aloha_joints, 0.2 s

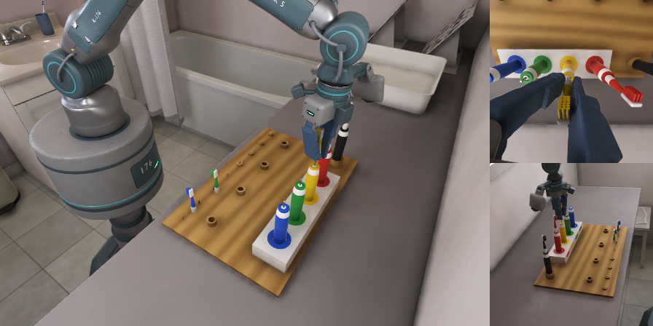R joints 5 41 74 0 65 29, 680 -53 199, -1 1 -100, 56 83 0, 12. Torso joints 189. Camera 666 -603 616, -21 73 -65, 96 28 0
[0.084, 0.716, 1.298, 0.007, 1.138, 0.505, 0.13, 0.189]

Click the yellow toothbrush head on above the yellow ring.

[0.084, 0.720, 1.305, 0.003, 1.126, 0.512, 0.00, 0.189]
